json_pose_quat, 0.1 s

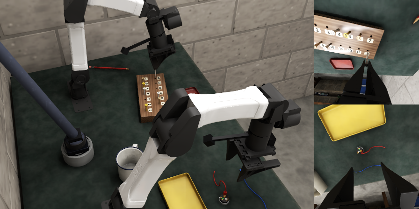R 398 -296 917, -6 -1 -100, 9 100 -1, 75. L 359 255 893, 23 -7 -97, 25 97 -1, 10. Camera -11 -807 1742, 24 69 -68, 94 -34 0
{"right": {"position": [0.398, -0.296, 0.917], "rotation": [0.028, -0.047, -0.998, 0.006], "gripper": 0.075}, "left": {"position": [0.359, 0.255, 0.893], "rotation": [0.118, 0.124, 0.985, -0.022], "gripper": 0.010}}

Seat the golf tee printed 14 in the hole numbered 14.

{"left": {"position": [0.357, 0.254, 0.887], "rotation": [0.117, 0.120, 0.986, -0.024], "gripper": 0.006}}
